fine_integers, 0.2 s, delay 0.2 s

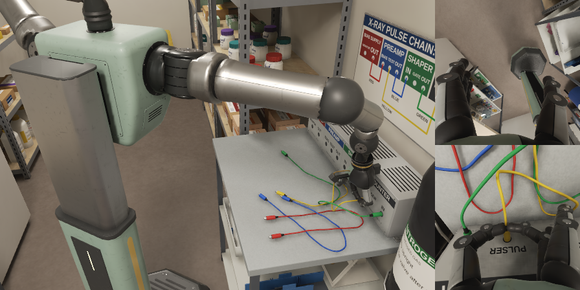R 354 -654 50, 11 -8 -99, 79 61 3, 0, tips 0 -12 130, 23 89 140, 0 6 131, -23 79 145. L 373 356 327, 0 0 -100, 0 -100 0, 126, tips 0 76 145, 23 -74 147, 0 -74 147, -23 -74 147. Camera -593 -688 819, 73 42 -54, 47 -88 -4
35448,-65395,4951,13339,26973,-432,21,0,-1156,12954,2303,8893,14009,0,634,13131,-2303,7938,14500,37287,35589,32727,-31412,-4,34,12610,0,7575,14485,2303,-7410,14652,0,-7410,14652,-2303,-7410,14652

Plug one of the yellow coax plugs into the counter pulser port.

35318,-65275,4971,13334,26980,-440,1901,0,-2083,13043,2303,10268,12934,0,1853,13105,-2303,9968,13180,37265,35624,32725,-31437,5,29,12610,0,7576,14485,2303,-7410,14652,0,-7410,14652,-2303,-7410,14652
